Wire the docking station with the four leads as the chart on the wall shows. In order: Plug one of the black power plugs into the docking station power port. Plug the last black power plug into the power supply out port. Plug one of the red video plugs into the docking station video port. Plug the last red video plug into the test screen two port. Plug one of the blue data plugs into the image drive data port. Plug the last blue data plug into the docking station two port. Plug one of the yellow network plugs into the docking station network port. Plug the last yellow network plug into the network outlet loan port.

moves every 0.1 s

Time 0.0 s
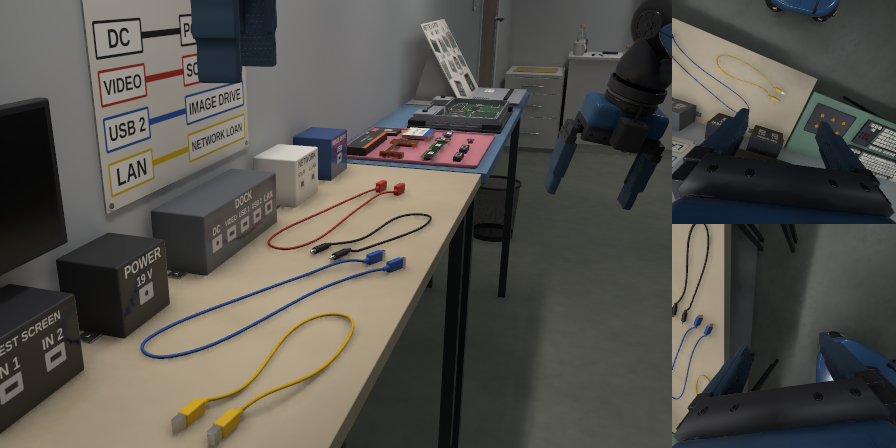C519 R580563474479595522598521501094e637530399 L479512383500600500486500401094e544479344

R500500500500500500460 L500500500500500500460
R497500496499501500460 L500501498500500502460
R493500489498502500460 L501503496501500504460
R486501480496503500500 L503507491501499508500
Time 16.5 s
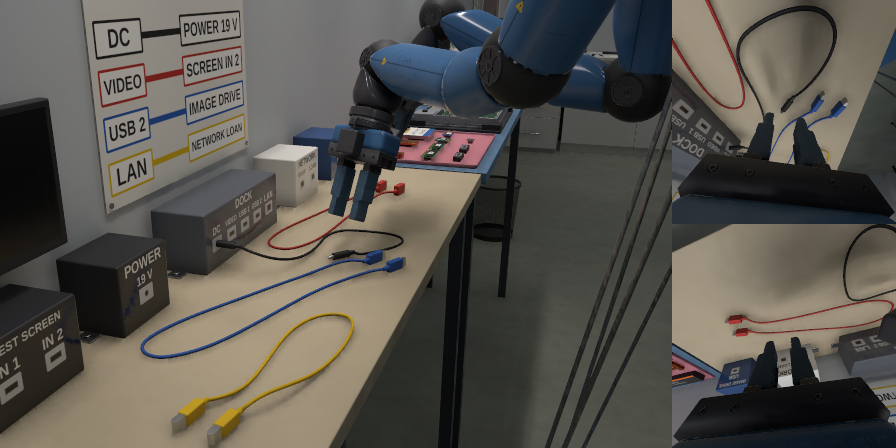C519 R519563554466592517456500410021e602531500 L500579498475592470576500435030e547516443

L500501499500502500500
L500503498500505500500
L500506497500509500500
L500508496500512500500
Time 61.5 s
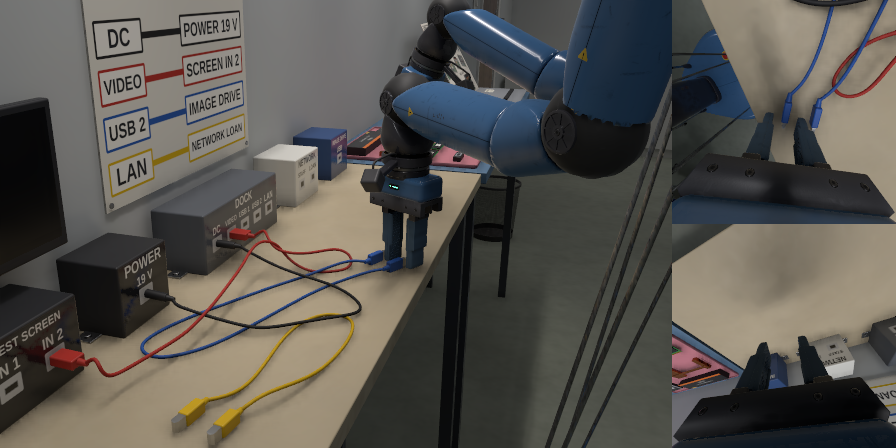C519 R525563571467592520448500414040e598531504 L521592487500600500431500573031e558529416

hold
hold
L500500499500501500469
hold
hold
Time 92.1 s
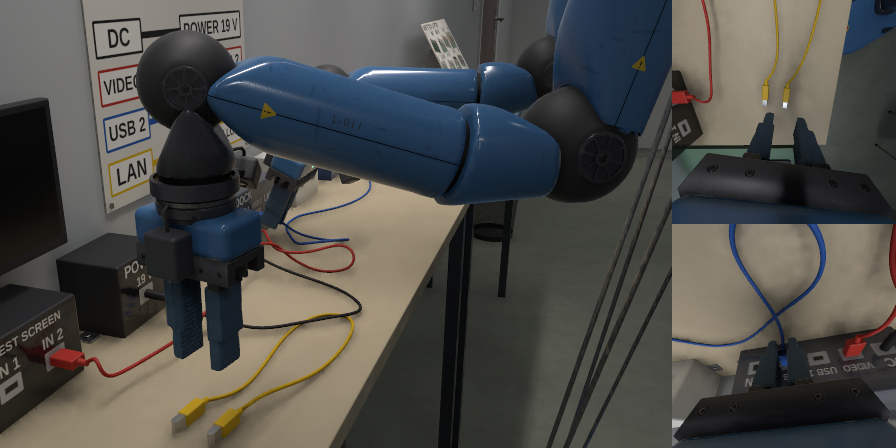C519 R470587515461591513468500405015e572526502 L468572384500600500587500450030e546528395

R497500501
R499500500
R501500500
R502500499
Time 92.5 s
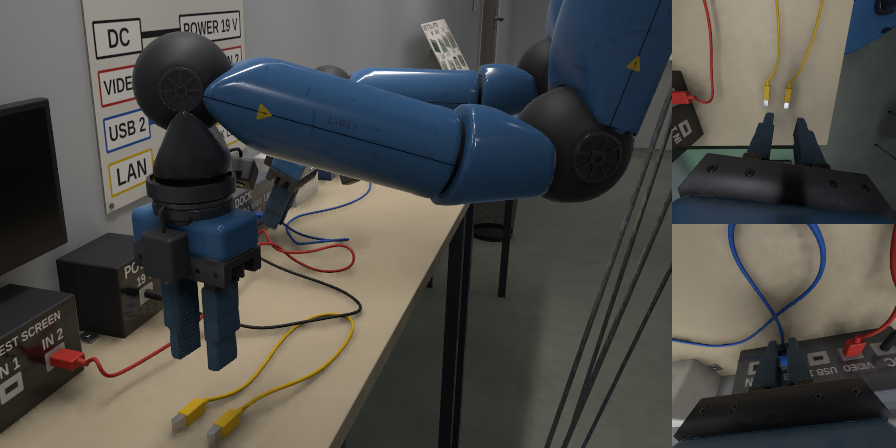C519 R470587515460591514468500405015e573526502 L468573384500600500587500450030e546528395

hold
hold
R500500500
R500500500500500500512
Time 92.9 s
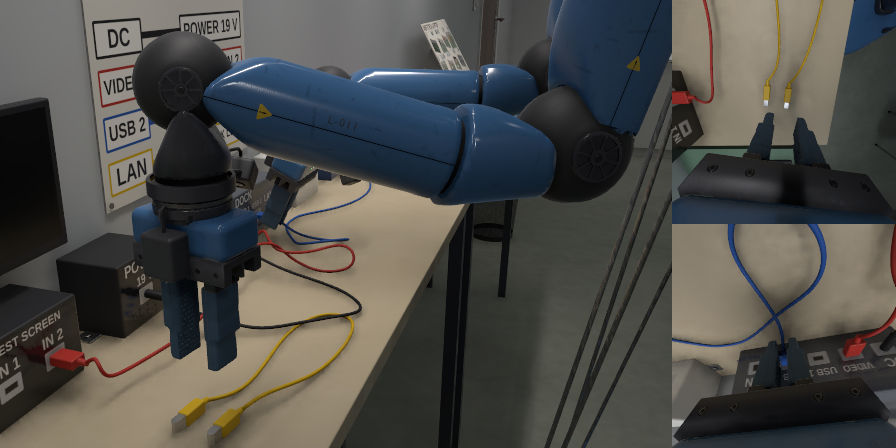C519 R470587515460591514468500405015e573526502 L468572384500600500587500450030e546528395

hold
R500500500
hold
hold
hold
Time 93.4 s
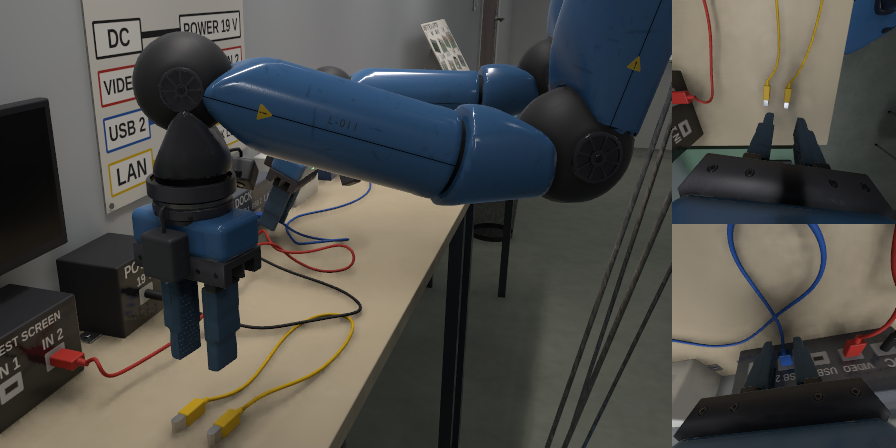C519 R470587515460591514468500405027e573526502 L468573384500600500587500450030e546528395

R501498500
R502492499
R503484499
R505475498
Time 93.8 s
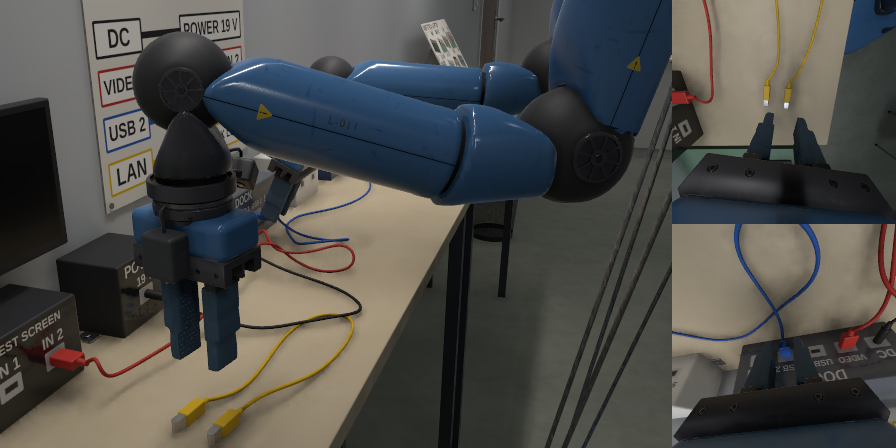C519 R471582515460591514468500405027e574527502 L468573384500600500587500450030e546528395

R507470498
R506474498 L500499500
R504482498
R501491499
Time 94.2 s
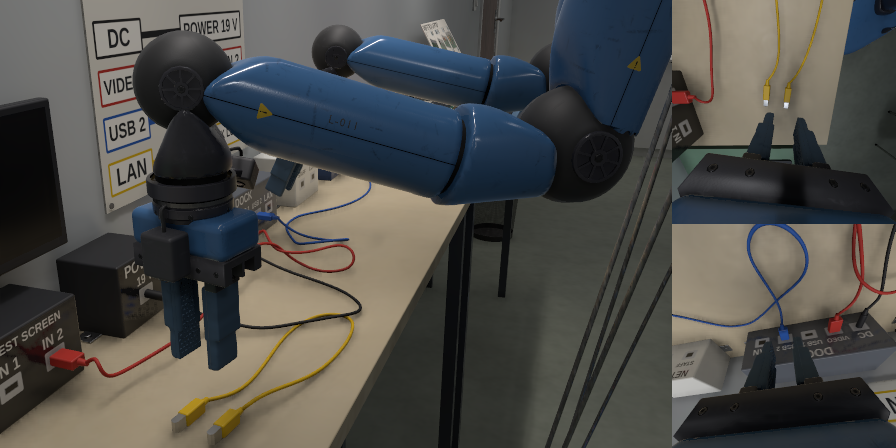C519 R473572514460591514468500405027e576527502 L468572384500600500587500450030e546528395

R500497500
hold
hold
hold
L497506502500499500500
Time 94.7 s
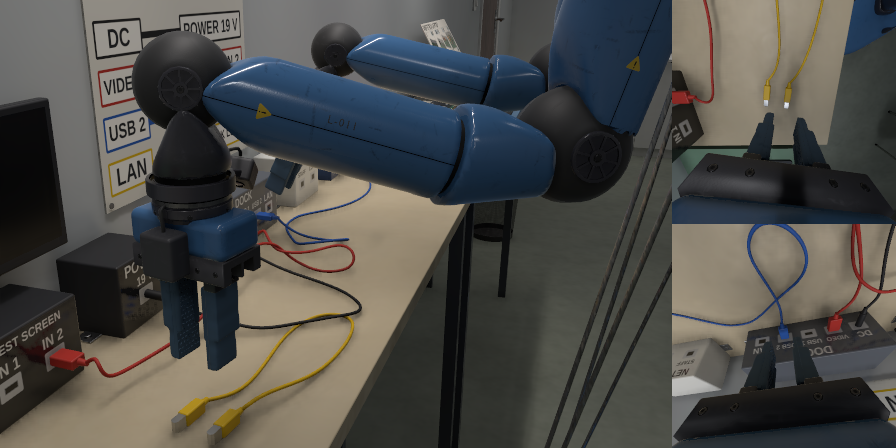C519 R473572514460591514468500405027e576527502 L468572384500600500587500450030e546528395

L492513504500498500500
L487520506500497500500
L485525508500496500500
L486524508500497500500
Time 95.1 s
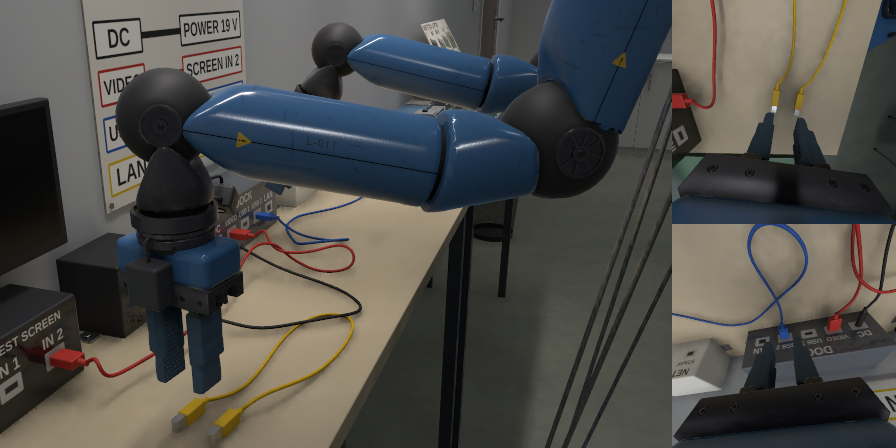C519 R473572514460591514468500405027e576527502 L463581387501600500589499454030e542527395

L490520506500497500500
L495517503
L498515501
L500514500500500501500
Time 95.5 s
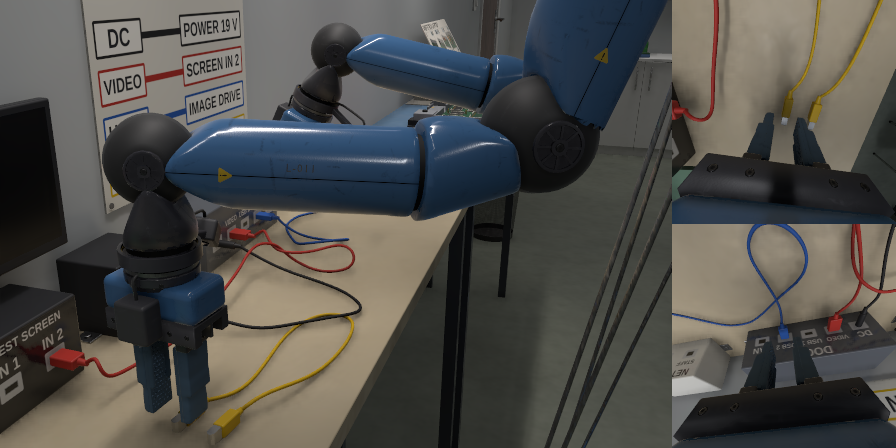C519 R473572514460591514468500405027e576527502 L460589388501600500590499456030e539526396

L500512500
L501507500
hold
hold
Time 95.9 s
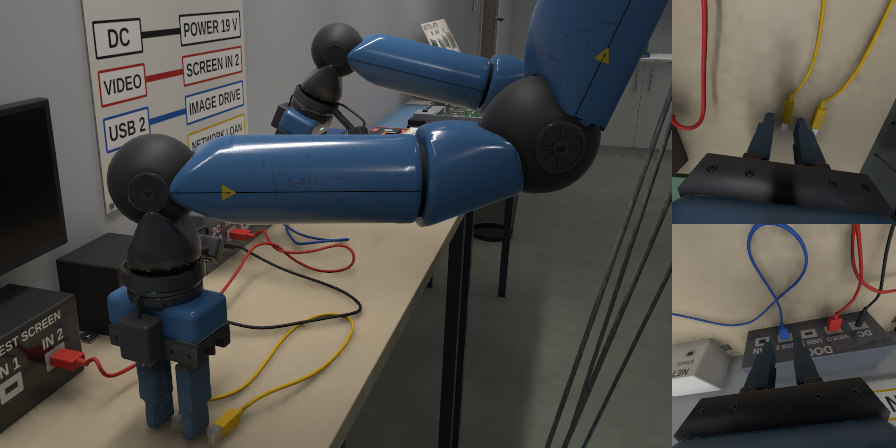C519 R473572514460591514468500405027e576527502 L460593388500600500590500457030e539526396

L500499500500500500470
hold
hold
hold
hold
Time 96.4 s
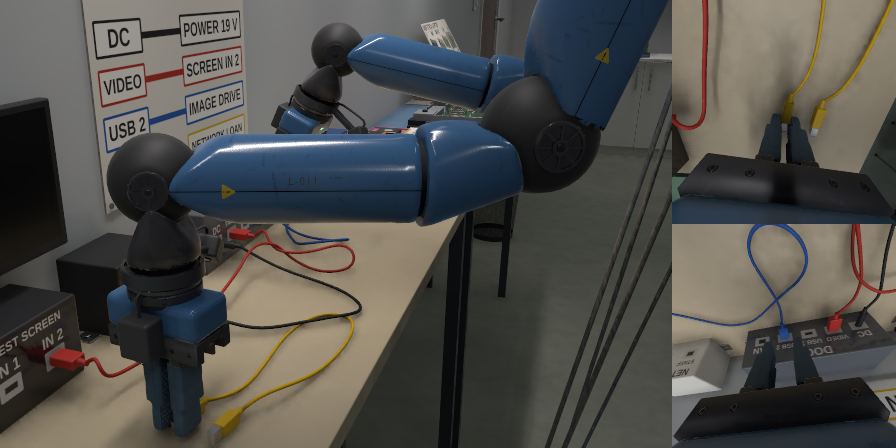C519 R473572514460591514468500405027e576527502 L460592388500600500590500457012e539526396

hold
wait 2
R503498494498500501492 L500492500
R506495486495501501500 L500483501500501500500
R511491477491501502500 L502477507502503500500
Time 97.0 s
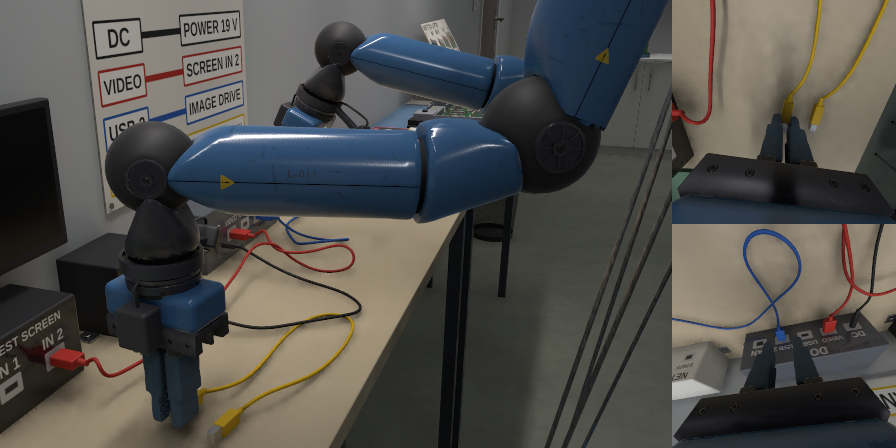C519 R475571511459591511467497406027e578528502 L459589388500600500590500456011e539526396

R514488470489501503500 L504475515504507499500
R516489466486502503500 L505481527507513499500
R515490466484501504500 L507490538510518499500
R512494470484500506500 L509495546512522498500
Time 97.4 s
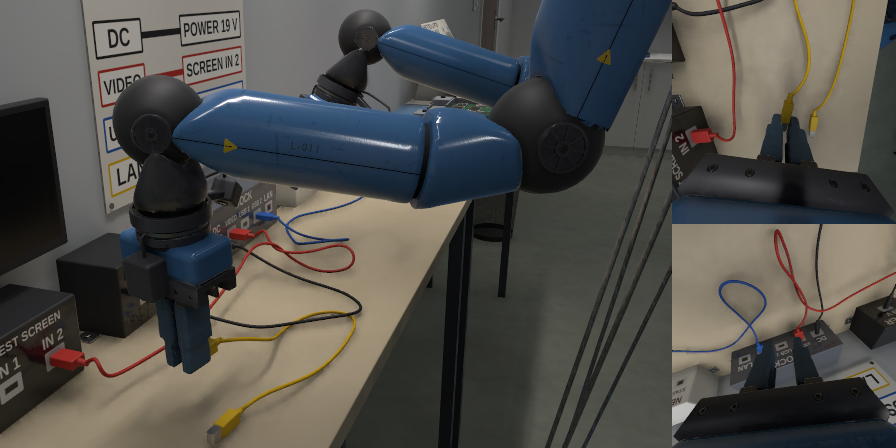C519 R481566497455589494466476409027e586530501 L462581400502600510580504440011e540527397

R509497475484500506500 L509494551513524498500
R508499478484499506500 L510493554515525499500
R507499479484499507500 L511493555516525500500
R507499480484499507500 L511493555516525501500
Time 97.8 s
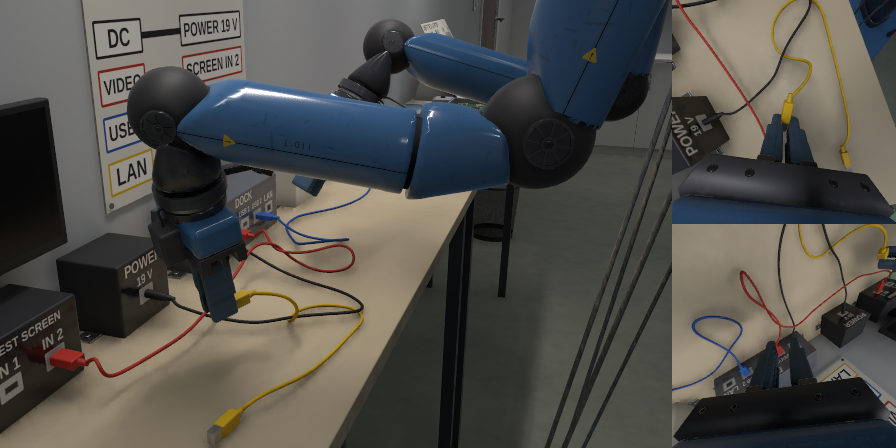C519 R485565487447580473469452418019e595531501 L466579423510595528553519417011e539526400

R508498481485499507500 L511493555516525502500
R507498483486499506500 L511493555517524503500
R506499486488499505500 L511493554518523504500
R504499490492499504500 L510492554518522506500
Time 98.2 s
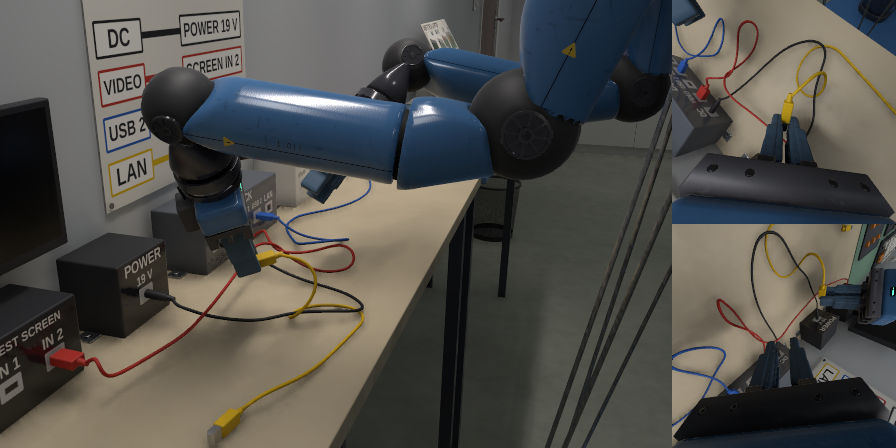C519 R488564480441568456476433429019e602531500 L470576447520587545519542411011e537525404

R503500493495500502500 L509492553518521506500
R501500497497500501500 L509493547517519506500
R500500499 L508493541515516505500
L506495533512513504500
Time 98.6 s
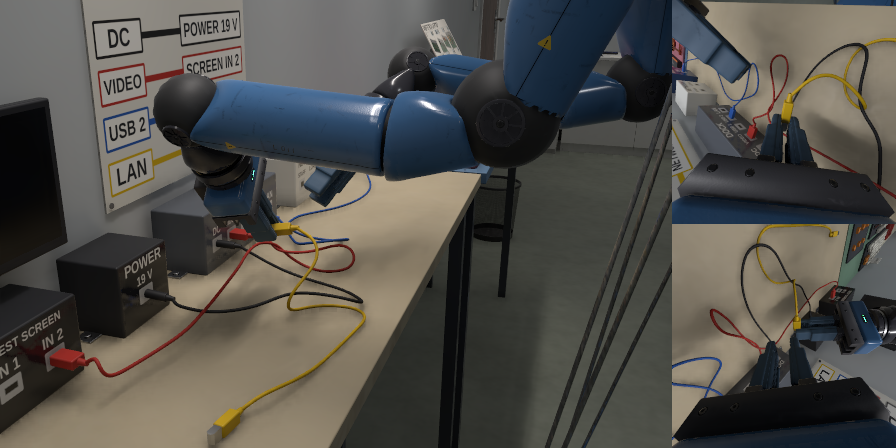C519 R489564478440564453477429433019e604531500 L474572468527576558490563423011e534524409

L505496526510511504500
L504497518507508503500
L503498512504505501500
L501498506502502500500
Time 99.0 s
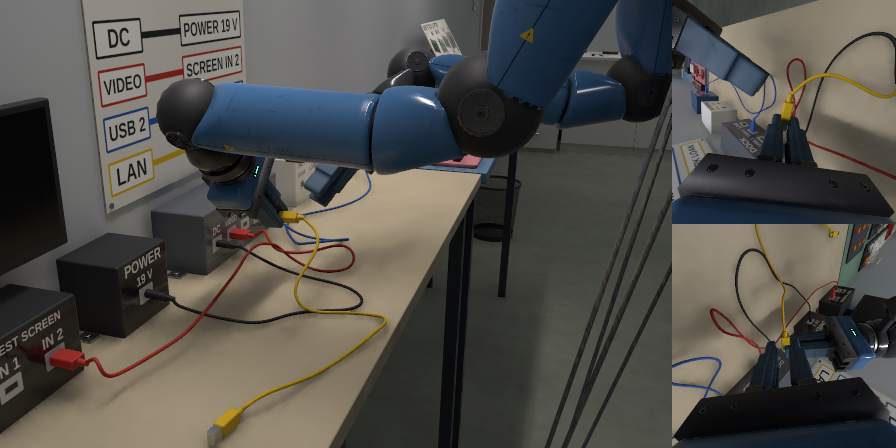C519 R489564478440564453477429433019e604531500 L476571477532571562477570432011e531522412

hold
hold
hold
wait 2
R498503497499501499500
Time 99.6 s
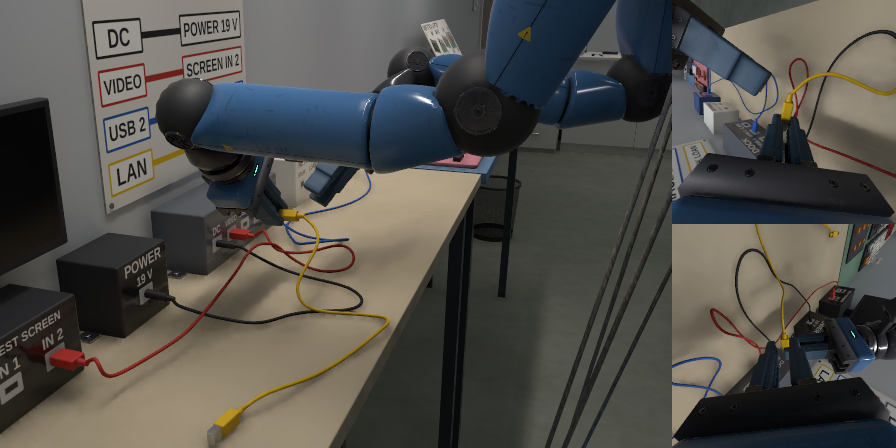C519 R489564478440564453477429433019e604531500 L476571477533571563477570433011e531522412

R494506495498503498500
R492508493498504498500
R491509492498503498500
R492508493499502499500
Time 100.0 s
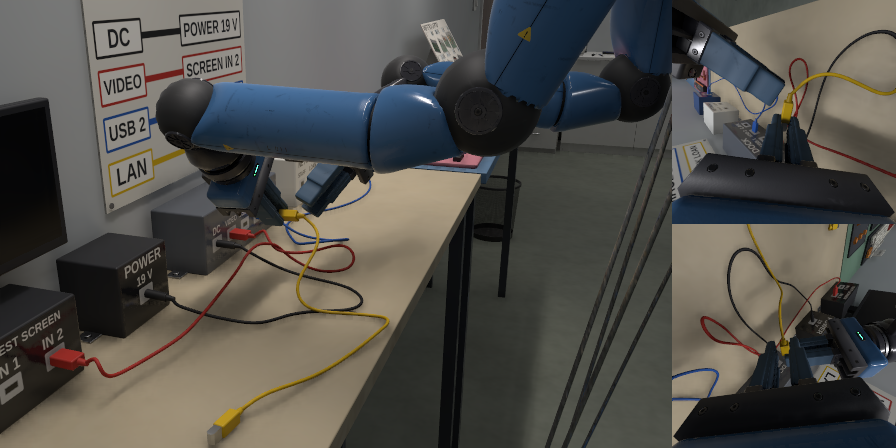C519 R485568475440565454472428436019e601531500 L476571477533571563477570433011e531522412

R493508494
R494508495
R494506496
R497503497
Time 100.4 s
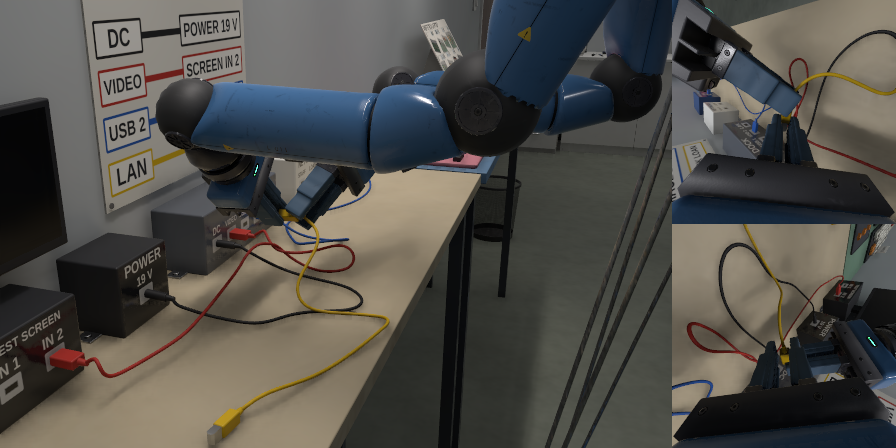C519 R482571472439565454471428436019e598531500 L476571477533571563477570433011e531522412

hold
R500500500
R500500500500500500481
hold
hold
